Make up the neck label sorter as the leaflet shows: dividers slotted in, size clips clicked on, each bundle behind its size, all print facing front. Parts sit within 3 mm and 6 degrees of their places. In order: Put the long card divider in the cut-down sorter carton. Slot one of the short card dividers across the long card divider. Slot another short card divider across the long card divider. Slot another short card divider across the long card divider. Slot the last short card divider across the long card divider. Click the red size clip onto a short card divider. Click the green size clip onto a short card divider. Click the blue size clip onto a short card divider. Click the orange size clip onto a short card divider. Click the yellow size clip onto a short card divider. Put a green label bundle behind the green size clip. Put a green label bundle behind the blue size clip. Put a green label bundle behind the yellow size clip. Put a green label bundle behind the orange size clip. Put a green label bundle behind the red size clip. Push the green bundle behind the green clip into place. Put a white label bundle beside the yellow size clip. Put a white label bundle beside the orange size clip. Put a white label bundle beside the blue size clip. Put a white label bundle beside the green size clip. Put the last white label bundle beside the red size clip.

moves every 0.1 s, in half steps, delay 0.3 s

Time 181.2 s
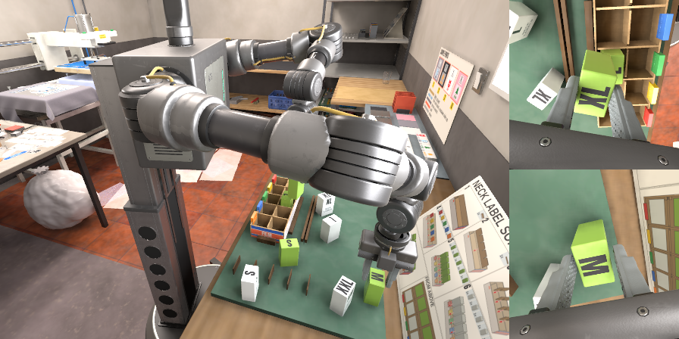C531 R573644358500600500593500462042e532542326 L529621431500600500412500548033e555526479

hold
L500500500
hold
hold
L497516499502502499500
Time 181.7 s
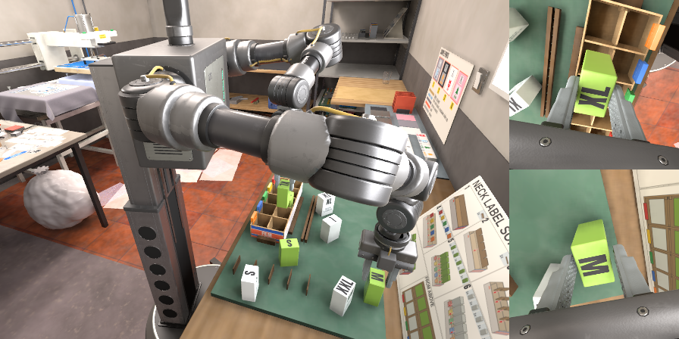C531 R573644358500600500593500462042e532542326 L523622426500600500406500533033e552526472

L496534502
L498558501
L500570500
L500572500
L498562501
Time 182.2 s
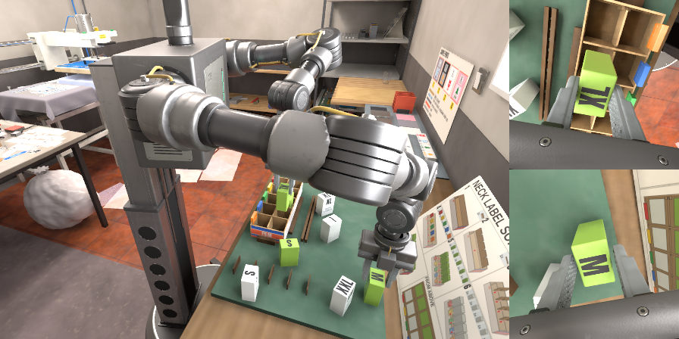C531 R573644358500600500593500462042e532542326 L523628426500600500406500534033e552531470

L498548501
L498532501
L500516500
hold
hold
